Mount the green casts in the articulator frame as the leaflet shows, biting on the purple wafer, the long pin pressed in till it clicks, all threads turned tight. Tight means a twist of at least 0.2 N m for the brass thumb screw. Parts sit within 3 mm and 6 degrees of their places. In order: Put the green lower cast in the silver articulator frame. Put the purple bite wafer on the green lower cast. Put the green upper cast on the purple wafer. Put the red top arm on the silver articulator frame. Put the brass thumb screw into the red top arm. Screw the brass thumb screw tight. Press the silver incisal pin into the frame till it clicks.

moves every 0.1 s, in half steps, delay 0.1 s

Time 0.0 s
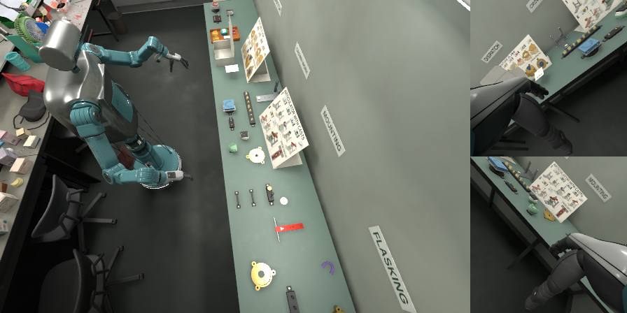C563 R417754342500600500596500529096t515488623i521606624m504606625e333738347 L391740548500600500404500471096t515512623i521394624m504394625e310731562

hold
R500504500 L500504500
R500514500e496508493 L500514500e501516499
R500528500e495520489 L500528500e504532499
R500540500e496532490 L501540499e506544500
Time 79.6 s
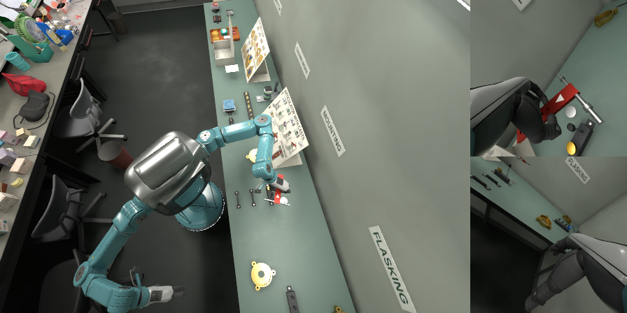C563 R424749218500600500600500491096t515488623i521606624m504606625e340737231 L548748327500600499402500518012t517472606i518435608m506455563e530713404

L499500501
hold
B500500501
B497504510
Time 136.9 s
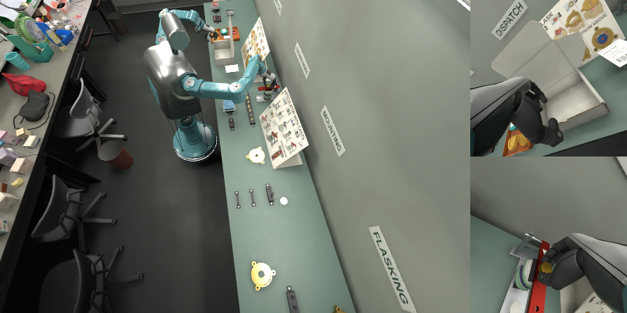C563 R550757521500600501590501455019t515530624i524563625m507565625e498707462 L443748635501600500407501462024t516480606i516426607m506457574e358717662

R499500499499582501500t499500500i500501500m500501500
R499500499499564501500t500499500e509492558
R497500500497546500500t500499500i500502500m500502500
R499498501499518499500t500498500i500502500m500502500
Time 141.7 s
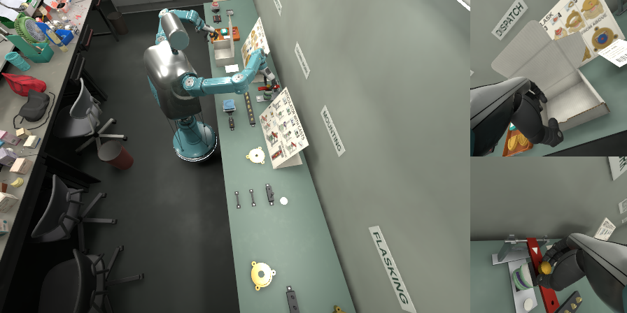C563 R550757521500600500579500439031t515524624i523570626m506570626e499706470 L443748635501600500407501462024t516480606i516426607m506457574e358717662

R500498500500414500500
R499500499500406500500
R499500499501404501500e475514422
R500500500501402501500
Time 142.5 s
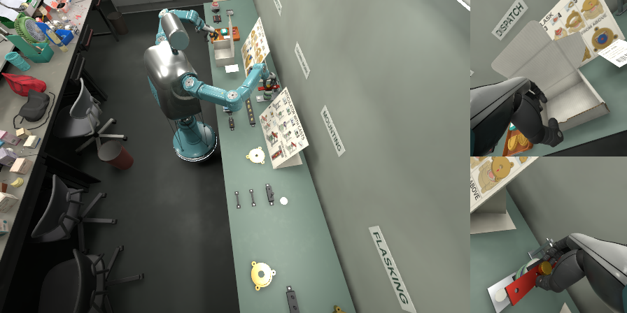C563 R549757521499600499575501566033t515523624i524571626m506571626e491713445 L443748635501600500407501462024t516480606i516426607m506457574e358717662

R503500500501408499500
R501500499503406500500e519508532
R501500499500404500500
R501500501500404500500t500504500i500495500m500496500
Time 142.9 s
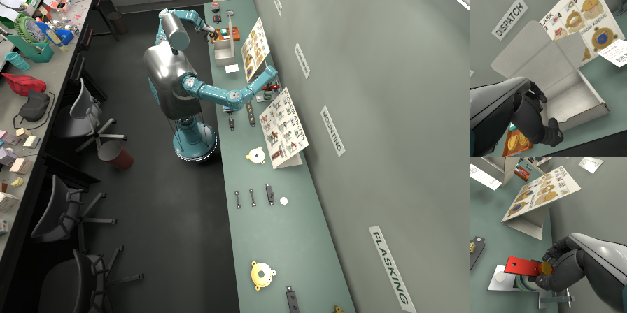C563 R550757520500600499516501599033t515523624i524571626m506571626e495715451 L443748635501600500407501462024t516480606i516426607m506457574e358718662

R500502503500412500500t500505500i500494500m500494500
R500502500500426500500t500505500i500494500
R500502500500444500500t500505500i500493500m500494500e518496574
R500502500499460499500t500504500i500493500m500494500
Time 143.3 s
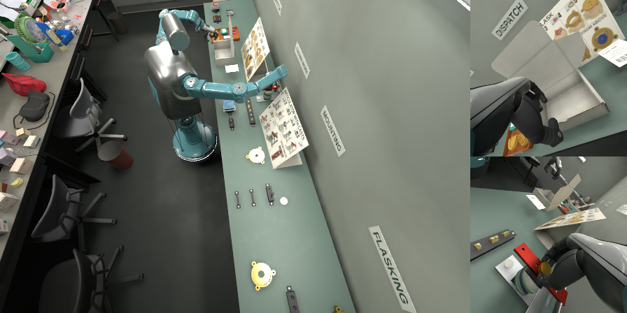C563 R550757521500600500459499591022t515528625i524564626m506565626e501716468 L443748635501600500407501462024t516480606i516426607m506457574e358717662

R500500500499480499500t500503499i500497499m500498499
R500502500497494500500t501510497i499495498m500496498
Rt501517494i498493497m500494496
Rt501518494i498492497m500492496
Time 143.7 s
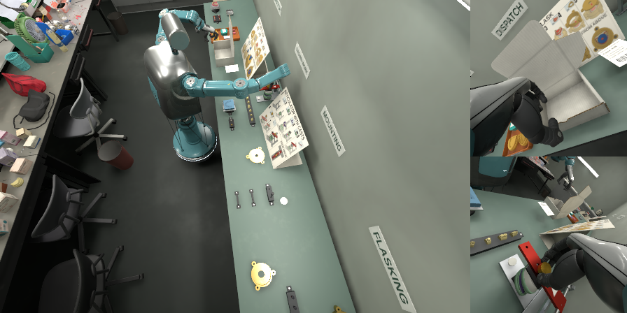C563 R550757521500600499453501588019t515529624i524563626m506564625e501716472 L443748635501600500407501462024t516480606i516426607m506457574e358717662

R500500500500504500500t501518495i498490497m500491497
R500500500500516500500
R499500499500532500500
R500500497500550500500
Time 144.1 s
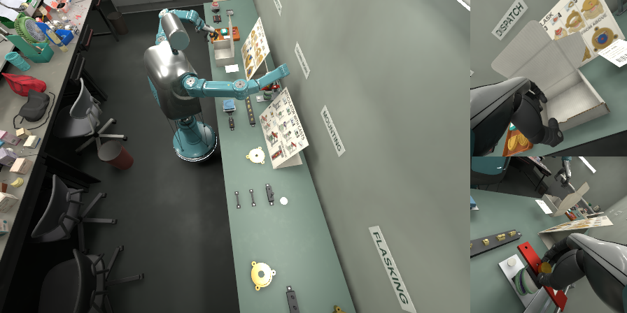C563 R550757521500600499469501595019t514529624i524563625m506564625e500716467 L443748635501600500407501462024t516480606i516426607m506457574e358717662

R500500497500568500500
R499500499500584500500e466490413
R499500499501592499500
R499500499503596500500
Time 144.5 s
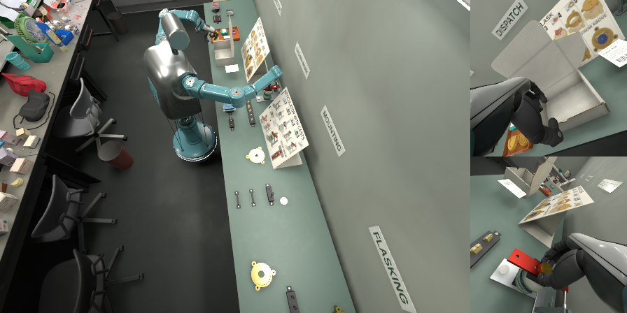C563 R550757521500600499529501596019t514530624i524563626m506564626e494714451 L443748635501600500407501462024t516480606i516426607m506457574e358717662

R499502499503594500500
R499502499500594500500
R499502499500594500500
R499502499500596500500e505480511
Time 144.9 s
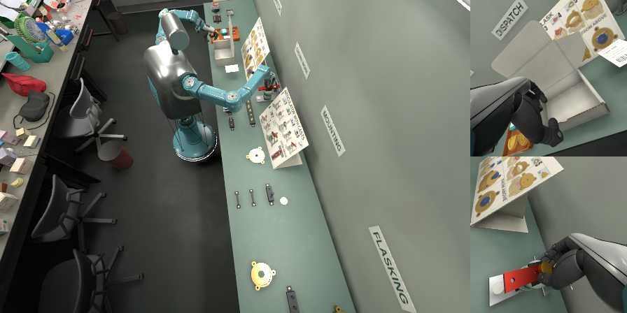C563 R550757521499600500578501562019t514530624i524563626m506564626e491713445 L443748635501600500407501462024t516480606i516426607m506457574e358717662

R499502499500598500500
R497502500500600500500t504517495m499490496
R497502500500600500500e527476563
R499502499497598500500
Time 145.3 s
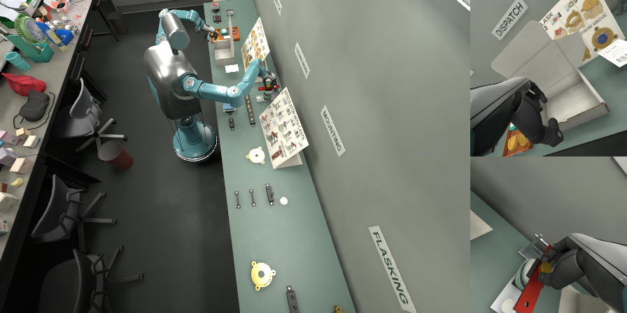C563 R550758521500600501600500495019t515530624i524563626m506564626e495708454 L443748635501600500407501462024t516480606i516426607m506457574e358717662

R500500500497598500500t502513496i499492498m500492497
R499500501499590501500t500505499i499497499m500497499e521484585
R497500500499578501500t499500500i500501500m500501500
R497500500497562500500t499499500m500502500
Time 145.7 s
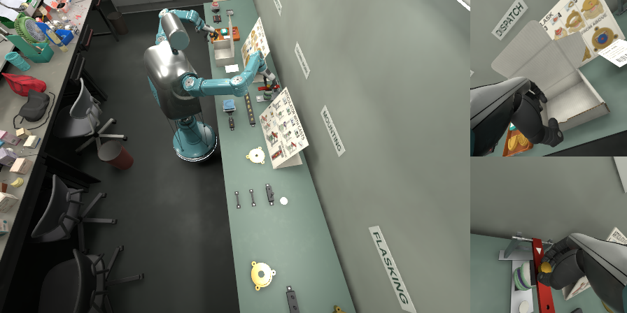C563 R550757521500600501577501436021t515529624i524565626m506565626e499705470 L443748635501600500407501462024t516480606i516426607m506457574e358717662

R497500500497542500500t499498500i500501500m500502500
R500500500500512500500t500498500i500502500m500502500
R500498500500482500500t500495500i499505500m500504500
R499498499500454500500i499506499
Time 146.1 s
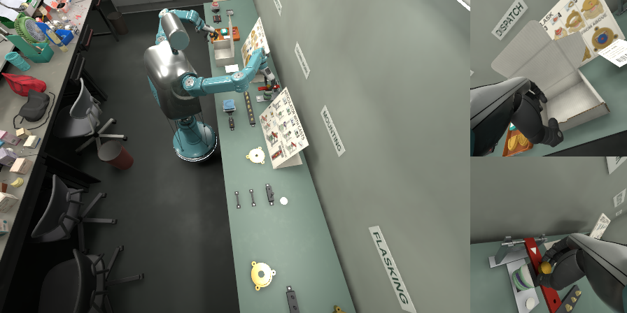C563 R550757521500600501572500431028t515526624i524569626m506569626e500705474 L443748635501600500407501462024t516480606i516426607m506457574e358717662

R499498499500434500500i499504499e490496440
R499500499500420500500i500501500
R500500500500410500500t501499500
R501500499500404500500i500499500
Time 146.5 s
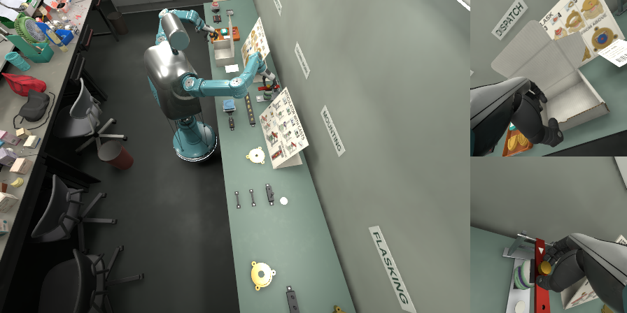C563 R549757521500600500597500476032t515524624i524571626m506571626e497706459 L443748635501600500407501462024t516480606i516426607m506457574e358717662

R500500497500402500500e476520426
R500500497501402501500
R501498499501402501500
R503500497503404500500
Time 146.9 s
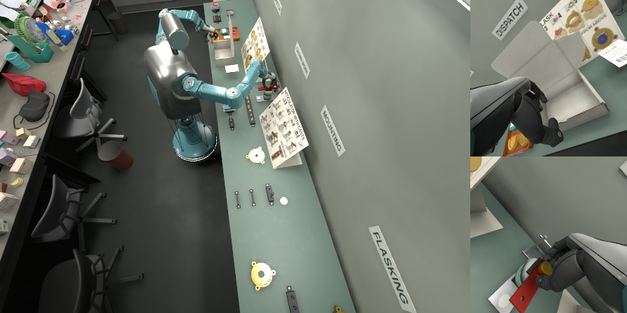C563 R549757521499600499589501546032t515523624i523570625m506571626e491711446 L443748635501600500407501462024t516480606i516426607m506457574e358717662

R503500497503406500500
R501500499501408501500
R503500500500406500500e516504529
R503500500500404500500
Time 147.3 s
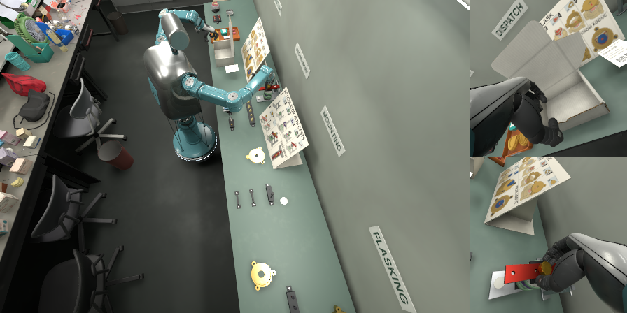C563 R550757520499600499539501592032t515523624i523570625m506571626e493714447 L443748635501600500407501462024t516480606i516426607m506457574e358717662

R501500501501404499500t500501500i500499500m501498499
R500502500500410500500t500505500i500495500m501494499
R501502501500418500500
R500502503500436500500t500505500i500495500m500495500
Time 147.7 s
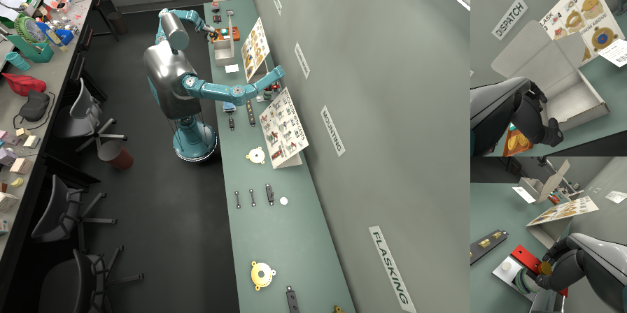C563 R550757521500600500468500595024t515527624i523566625m507566625e499716463 L443748635501600500407501462024t516480606i516426607m506457574e358717662

R499502501500454500500t500504500i500495500m500501500
R499502499499482499500t500499500i500495500
R500500500497512500500t500501500i500499500m500499500
R501500499497540500500t500508498i500497499m499495499e488492447
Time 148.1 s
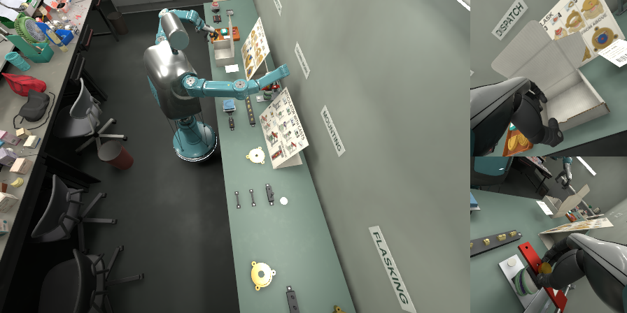C563 R550757521500600500460500592023t515527625i524563626m507567625e501716469 L443748635501600500407501462024t516480606i516426607m506457574e358717662

R501500499500560500500t501513496i499496498m499493498
R500500497500576500500t501512497i499495498
R500500497501588499500t502512497i499494498m500494498
R499500499501594499500t502513496i499493498m500493497e466490427
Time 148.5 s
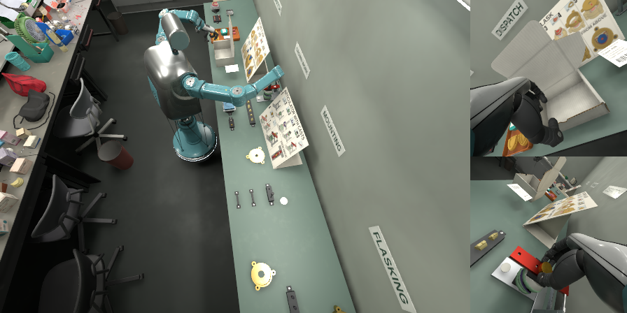C563 R550758521500600499511501599020t515530624i524564625m506565625e495715453 L443748635501600500407501462024t516480606i516426607m506457574e358717662

R499500499501594499500t502515496i499492498m500492497
R499500501501592499500t502516495i498491498m500491497
R499500501503592500500
R499500499501592501500e501480501
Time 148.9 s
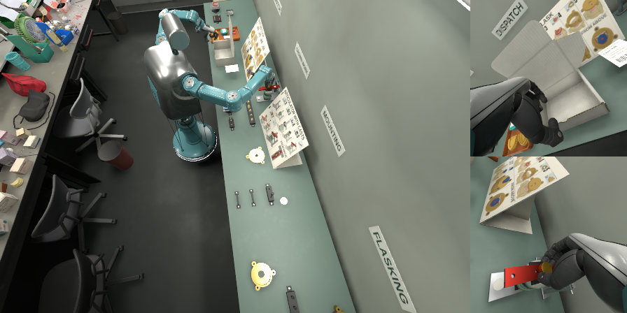C563 R550758521499600500571501570019t515530624i524563625m506565625e491712445 L443748635501600500407501462024t516480606i516426607m506457574e358717662

R499500499500594500500i499491497
R500500500499596499500
R500500500499596499500
R500500500499592499500t502508498i499496499m500495498e523476564
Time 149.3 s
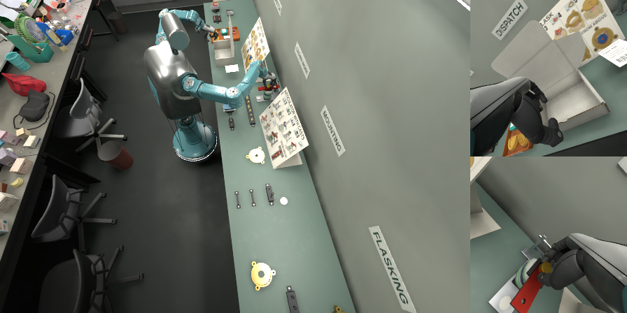C563 R550758521499600501600501509019t514531624i525563625m507565625e494708452 L443748635501600500407501462024t516480606i516426607m506457574e358717662

R500500500499582499500t501500500i499501500m499500500
R499500499499566499500t501499500i499502500m500501500
R499500499499550501500t501498500i499502500m500501500
R500500500499522501500t501498500i500502500m500502500
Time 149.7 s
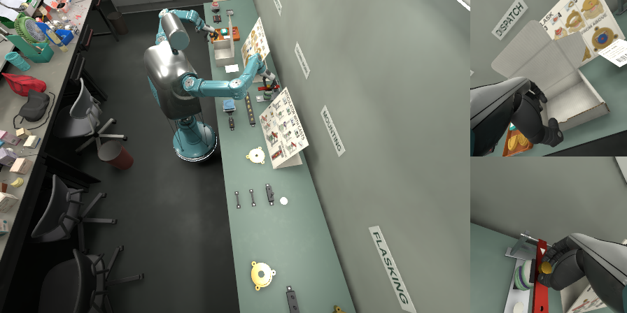C563 R550758521500600501592500460023t514529624i524566626m507567626e498705463 L443748635501600500407501462024t516480606i516426607m506457574e358717662

R500498500500490500500t501497500i500502500m500503500
R499496499500462500500t501496500i500506500m500504500e488502464
R499498499500440500500t501496500i500504500m500502500
R500500500500422500500
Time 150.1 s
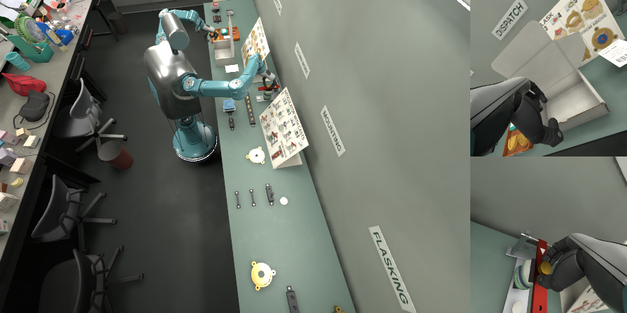C563 R549757521500600500598500481031t515525624i524571626m507571626e496706458 L443748635501600500407501462024t516480606i516426607m506457574e358717662

R500500500500406500500e476522432
R500500497500400500500
R500500497501404501500
R501500499503406500500
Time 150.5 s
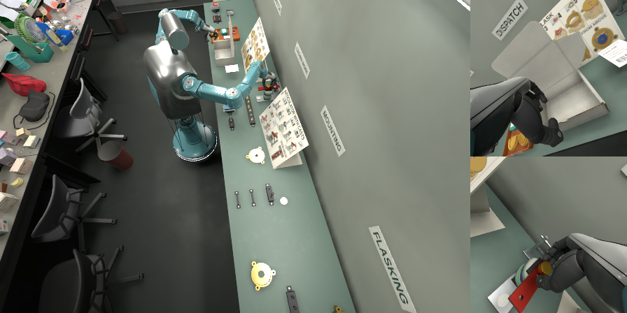C563 R549757521499600499587501549032t515524624i524571626m507571626e491711446 L443748635501600500407501462024t516480606i516426607m506457574e358717662

R503500500503408500500
R504500499501410499500e508504511
R503500500500410500500e518510530
R503498500500408500500t500501501i500497500m500498500
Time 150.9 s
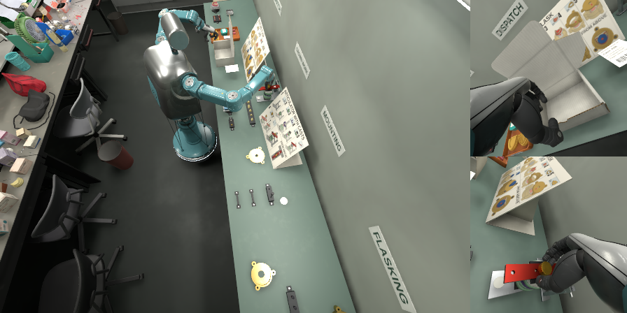C563 R550757520500600499538501592032t515524624i524571626m507571626e492713448 L443748635501600500407501462024t516480606i516426607m506457574e358717662

R500502500500410500500t500504501i500494500m500494500
R501502501501418499500
R499502501500436500500t500506500i500494500m500494500
R499502501500454500500t500506500i500494500m500499500
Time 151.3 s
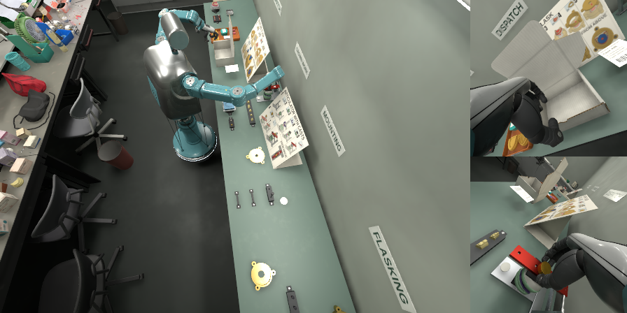C563 R550758521500600500477500597022t515528625i524564626m507565626e498716461 L443748635501600500407501462024t516480606i516426607m506457574e358717662

R500502500500472500500t500501500i500494500
Rt500503499i499498499m500497499
Rt500510497i499495498m500493498
Rt501515495i498494497m499492497
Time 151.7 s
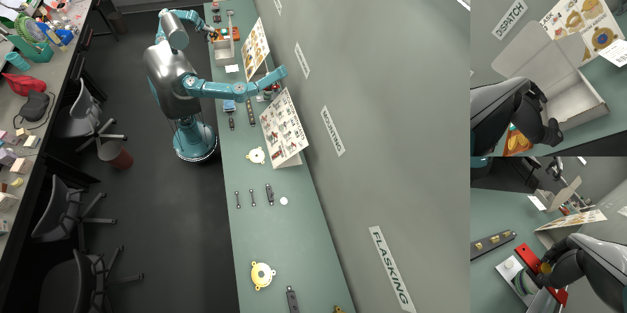C563 R550758521500600500469500595020t516528625i524563626m507564626e500716465 L443748635501600500407501462024t516480606i516426607m506457574e358717662

Rt500516495i499493498
R501500499499510499500t501522493i498490497m499489496
R501500499497520500500t501523492i498489496m500488495
R501500499500532500500t502524492i498488496
R501502499500542500500t503525491i498488496m500487495
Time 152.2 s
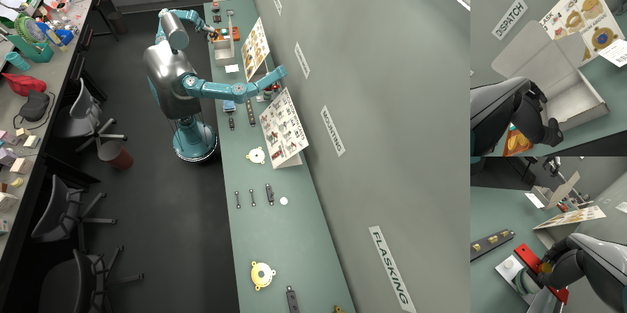C563 R550758521500600499478501598018t514530624i524562625m506564625e498716461 L443748635501600500407501462024t516480606i516426607m506457574e358717662

R501502499500546500500t504529489i498487496m499485494
R501502499500548500500t507531487i498486495m499483492e483492456
R501502499500548500500t508532487
R503502497500548500500i497487495
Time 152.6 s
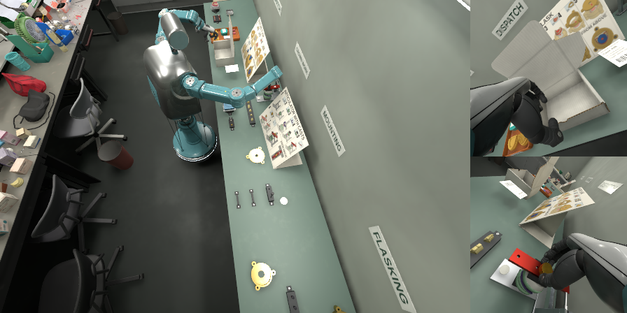C563 R550758521500600499511501599017t511530624i525560625m507565626e495715452 L443748635501600500407501462024t516480606i516426607m506457574e358717662

R503502497500548500500t509531487
R501502499500548500500
R501502499500536500500t511531487m497481492
R503502497500522500500
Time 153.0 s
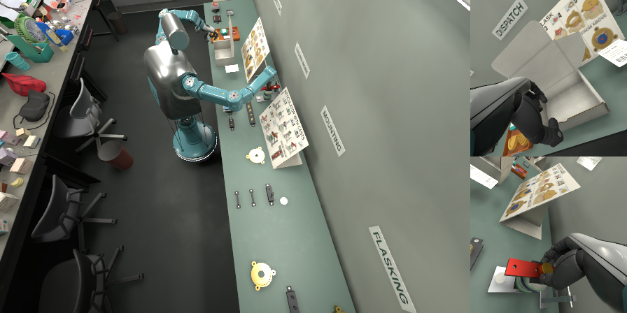C563 R549758521499600500543501590017t509531624i524560625m508565625e492715447 L443748635501600500407501462024t516480606i516426607m506457574e358717662

R503502497500514500500t514531487
R500500500500496500500
hold
hold
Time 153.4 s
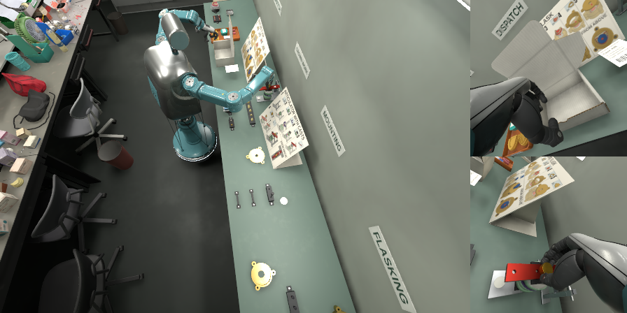C563 R549758521499600500546500589017t510531624i524560625m506565626e492715446 L443748635501600500407501462024t516480606i516426607m506457574e358717662

hold
Rt514531487i497486495
Rt510521493i498491497m499487495
Rt502505499i499498499m500497499
Rt500499500i500501500m500501500
Rt500499500i500501500m500502500
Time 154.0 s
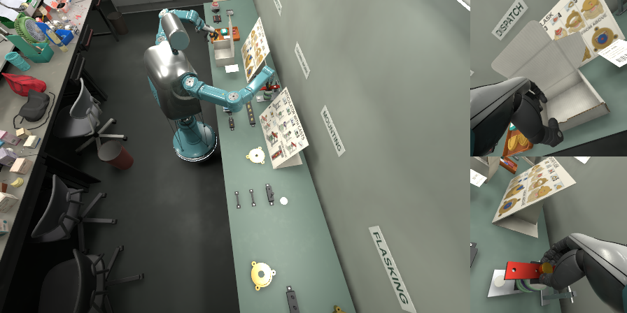C563 R549758521499600500545500589020t510529624i525561625m506566626e492715446 L443748635501600500407501462024t516480606i516426607m506457574e358717662

Rt501498500i500502500m500502500
R501500499t501498500i500502500m500502500
Rt502493500i500508500m500506500
Rt503493500i500510500m500507499
Rt504495500i499509500m500504499
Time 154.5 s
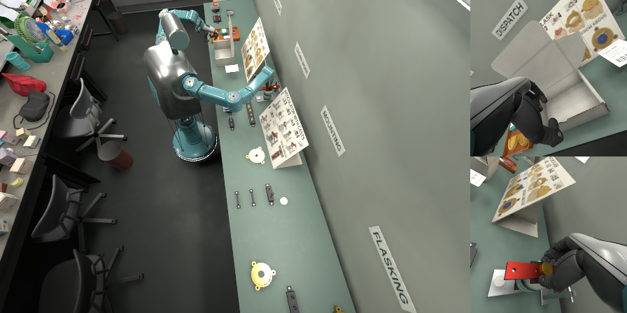C563 R550758521499600500546500589029t511525624i525567625m506571626e492715446 L443748635501600500407501462024t516480606i516426607m506457574e358717662

Ri499503500
Rt502500500m500498500
hold
hold
hold
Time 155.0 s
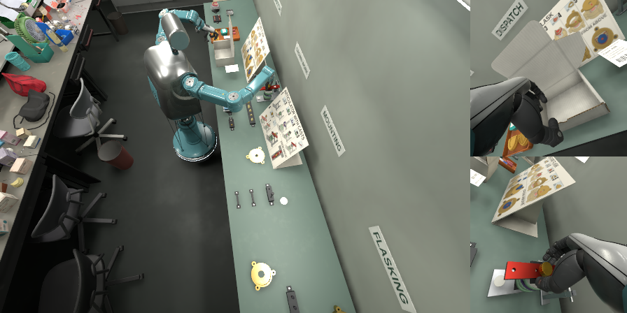C563 R549758521499600500546500589035t515521624i524572625m506572625e492715446 L443748635501600500407501462024t516480606i516426607m506457574e358717662

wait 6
R499500501
hold
hold
R500486500 L490498504500508500500
R500470500500502500500 L480494508500516500500
R496450493500514500500 L470480512500526500500
R496436482500526500500 L466466516500536500500
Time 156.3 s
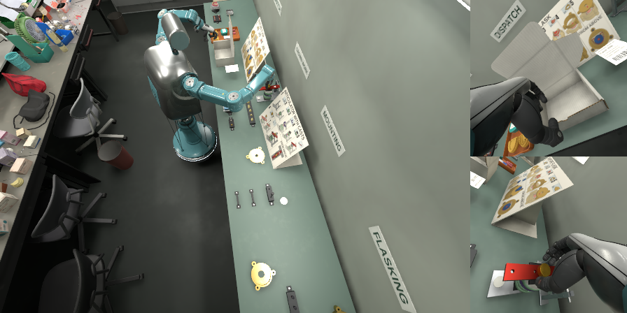C563 R549752520499600500549501587035t515521624i524572625m506572625e492713446 L439746637501600500404501473024t516480606i516426607m506457574e352717661

R490432457500538500500 L461450518499544501500
R484440435500550500500 L461440518499550501500
R482456418500554500500 L463444516500548500500
R481472408500554500500 L464454515501542501500
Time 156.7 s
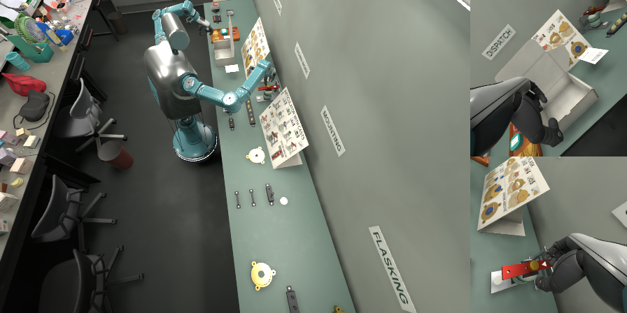C563 R547740510500600500572500569035t515521624i524572625m506572625e485712437 L432736640501600500400501503024t516480606i516426607m506457574e343717659

R479486403500554500500 L470470512501532501500
R478494405500554500500 L479484509500520500500
R479500412499548501500 L489496505500510500500
R483502425499542501500
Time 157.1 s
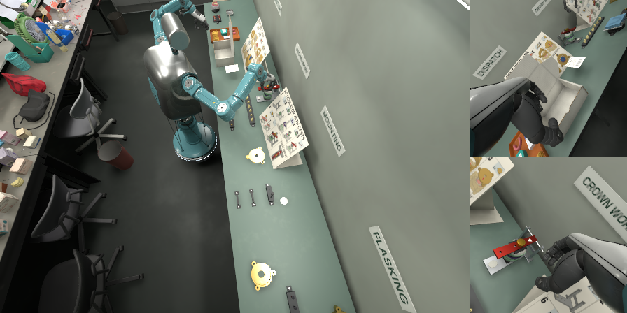C563 R541737488500600501595499532035t515521624i524572625m506572625e476717427 L426730642501600500403501524024t516480606i516426607m506457574e341717659

R488502445499532501500
R491502464499520501500
R495500483499510501500
hold
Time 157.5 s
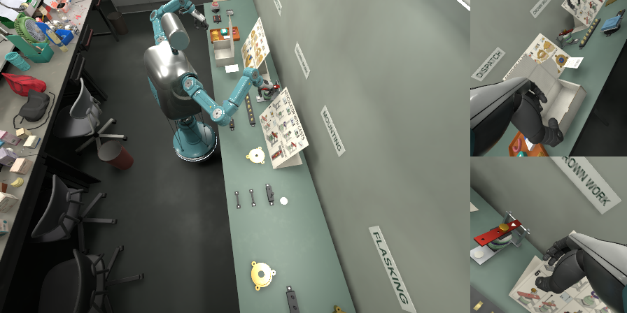C563 R539738479500600501599500516035t515521624i524572625m506572625e472719424 L426730642500600500403500524024t516480606i516426607m506457574e341717659

hold
hold
B500499499
B498493491
B495481477
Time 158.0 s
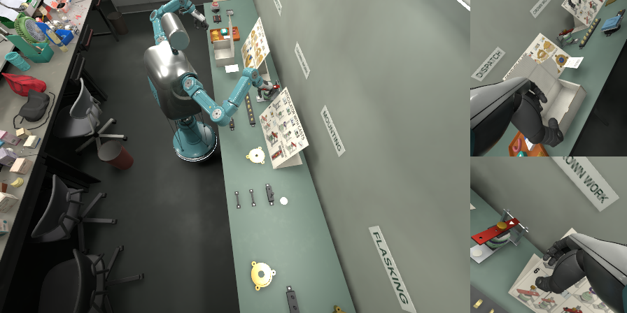C563 R539738478500600500599500515035t515521624i524572625m506572625e472719422 L427731642501600500403501524024t516480606i516426607m506457574e343717658

B492467462
L503496492 B489455449
B486447440
B484444435
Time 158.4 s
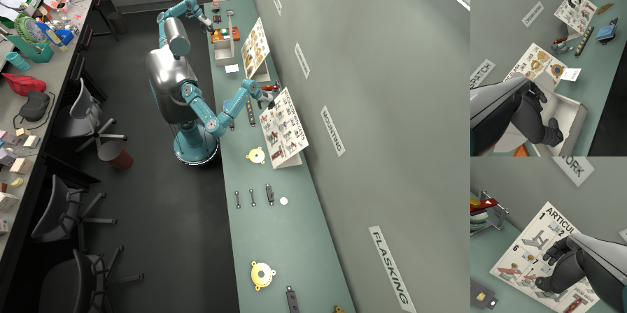C563 R537738442500600500600500502035t515521624i524572625m506572625e461719391 L446731619500600500407500536024t516480606i516426607m506457574e368717643

B484444434
B485447437
B488454445
B491463457
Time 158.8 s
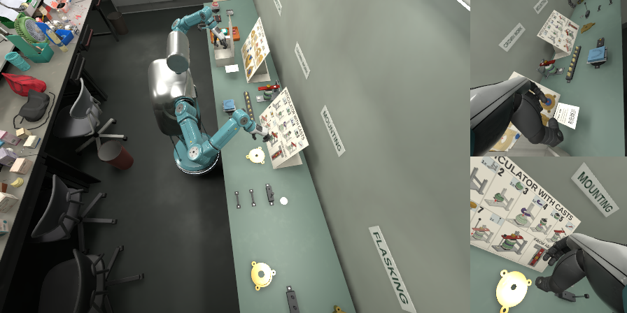C563 R523738387500600501598500483035t515521624i524572625m506572625e440719353 L470730578500600500416500554024t516480606i516426607m506457574e397717619

B494475471
B497489487
hold
hold
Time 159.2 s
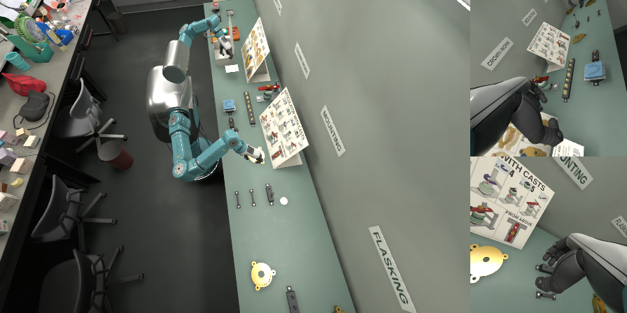C563 R515738367500600501597500475035t515521624i524572625m506572625e432719343 L476730561500600500420500560024t516480606i516426607m506457574e405717611

hold
hold
hold
hold
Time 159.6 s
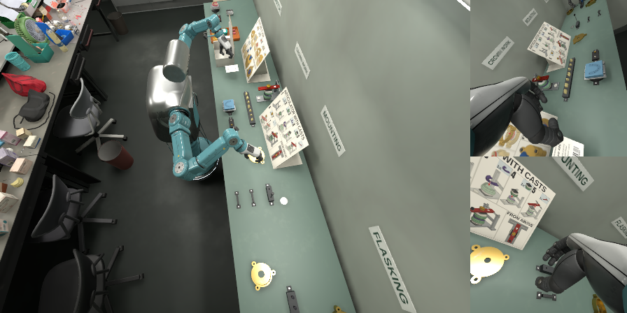C563 R516738368500600500597500476035t515521624i524572625m506572625e433719344 L476730562500600500420500560024t516480606i516426607m506457574e404717611

hold
hold
hold
hold
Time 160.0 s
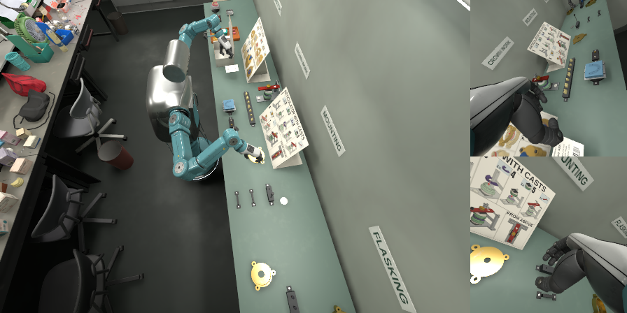C563 R516738368500600500597500476035t515521624i524572625m506572625e433719343 L476730562500600500420500560024t516480606i516426607m506457574e404717611

R499500487500502500500t501502500i500498500m500498500
R502500470500504500500t501503500m500499500
R512500452500508500500t501511498i499495499m500495499
R525504437500512500500t500501500i500499500m500499500
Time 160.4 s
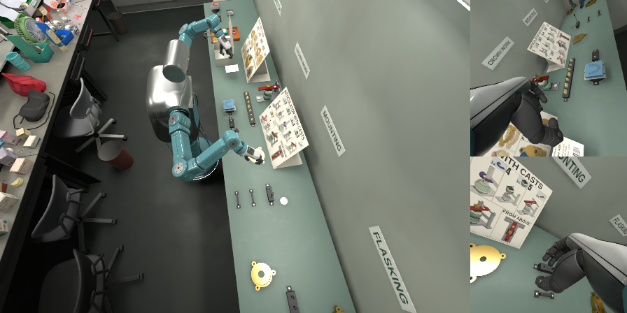C563 R517738362500600500596500472030t515525624i524570625m506570625e432720343 L476730562500600500420500560024t516480606i516426607m506457574e404717611

R540510426500514500500t500508498i499495499m500495499
R550516422500514500500t500496502i500502501m501502501
R555524422499516499500t500496501
R558532425499516499500
